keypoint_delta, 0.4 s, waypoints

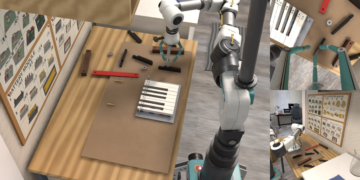R 160 1403 1365, -2 100 -2, 23 2 97, 40, tips 0 -26 200, 22 13 199, -23 13 199. Base. Camera 1513, -1 77 64, 100 1 0

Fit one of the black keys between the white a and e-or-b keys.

R500501502499499496501500504t500500500i499500500m500500500 B480443500
